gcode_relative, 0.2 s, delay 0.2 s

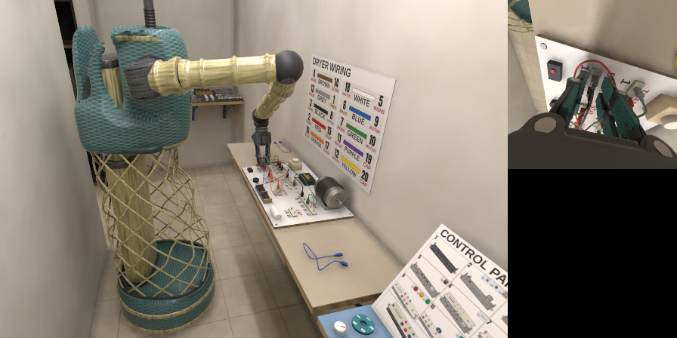R 539 37 904, 8 -32 -94, 97 24 0, 26. Base. Camera 442 -1426 1589, 3 89 -45, 100 -2 3

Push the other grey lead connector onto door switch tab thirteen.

G91 G1 X-4.2 Y18.7 Z23.5 A0.7 B0.3 C0.0 S26.0
